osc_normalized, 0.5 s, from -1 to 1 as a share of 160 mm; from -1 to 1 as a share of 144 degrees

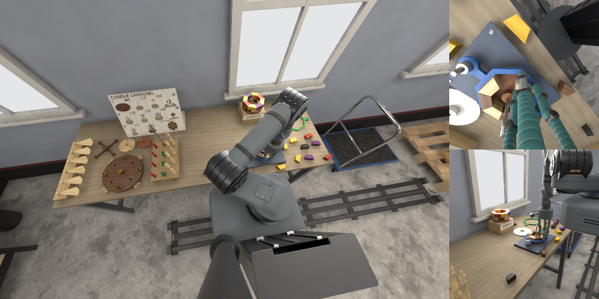R 360 -170 65, 0 0 -100, -100 -1 0, 37. Base. Camera 3 159 940, 46 -7 -89, -16 -99 0

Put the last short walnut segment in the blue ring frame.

[-0.001, -0.001, 0.018, 0.001, 0.000, 0.000, 0.24, 0.000, 0.000, 0.000]
